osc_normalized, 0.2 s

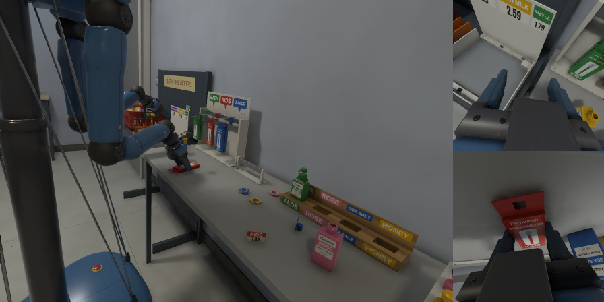R 441 -61 19, 50 6 -87, -11 99 0, 55. L 539 339 200, 79 21 -57, 26 -97 0, 74. Base. Camera -146 -933 421, 68 68 -28, 73 -68 10

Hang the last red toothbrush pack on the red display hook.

[0.001, 0.000, 0.029, 0.000, 0.000, 0.000, -0.11, 0.000, 0.000, 0.000, 0.000, 0.000, 0.000, -0.57, 0.000, 0.000, 0.000]
